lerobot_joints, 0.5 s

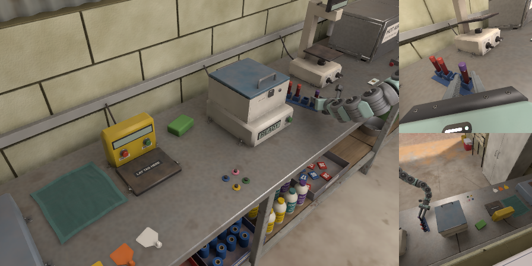R joints -56 -2 25 9 3 -29 125, 464 -380 53, -6 -92 -39, -100 7 0, 31. Torso joints 540. Base. Camera 1145 771 855, -8 -77 -64, -99 11 0
{"j1.pos": -55.5, "j2.pos": -1.5, "j3.pos": 25.3, "j4.pos": 9.4, "j5.pos": 2.9, "j6.pos": -29.1, "j7.pos": 125.2, "grip.pos": 28, "t1.pos": 540.2, "forward.pos": 0.0, "left.pos": 0.0, "turn_left.pos": 0.0}

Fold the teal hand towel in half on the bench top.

{"j1.pos": -50.2, "j2.pos": -3.3, "j3.pos": 27.1, "j4.pos": 16.4, "j5.pos": 6.4, "j6.pos": -35.1, "j7.pos": 123.0, "grip.pos": 23, "t1.pos": 540.2, "forward.pos": 0.2, "left.pos": 0.0, "turn_left.pos": 0.0}
